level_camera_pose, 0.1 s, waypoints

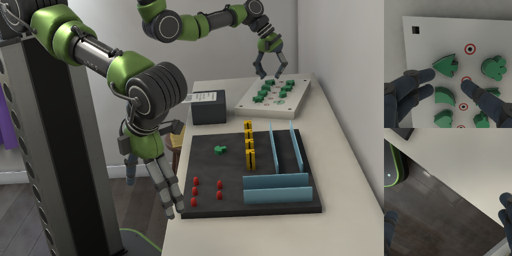R -128 481 757, 0 100 0, 63 0 -78, 126, tips 0 -75 146, 12 74 147, -12 74 147. L 223 582 1633, -3 100 2, 90 3 -43, 33, tips 0 25 144, 12 -25 146, -12 -25 146. Base. Camera 656, -4 42 90, 99 11 0
R468620439500600500563500422126t500500500i500500500m500500500 L556645658497600502590503457033t500500500i500500500m500500500 B500500500

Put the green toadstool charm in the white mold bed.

L551640646498600502587503451036t500502501
